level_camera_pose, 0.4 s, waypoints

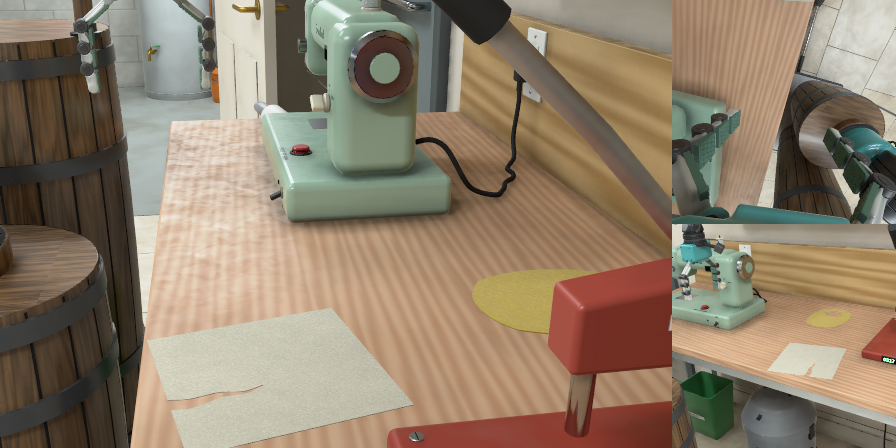R -219 180 923, 0 100 0, -98 0 -21, 114. Camera 392, 0 36 93, 100 0 0
R445545481500600500402500479114

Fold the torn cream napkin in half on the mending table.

R450556461500600500411500455053
